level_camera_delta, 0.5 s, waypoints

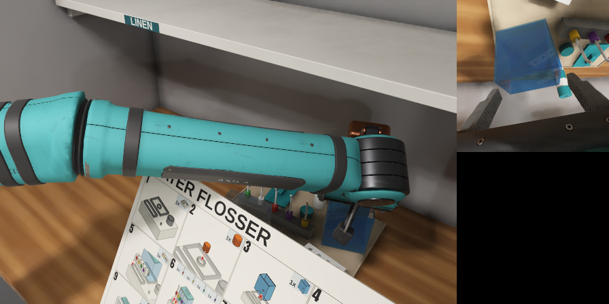R 238 482 546, 18 78 60, -96 0 29, 101. Camera 1456, 0 56 83, 100 0 0

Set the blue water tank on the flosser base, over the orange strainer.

R499520500500500500481
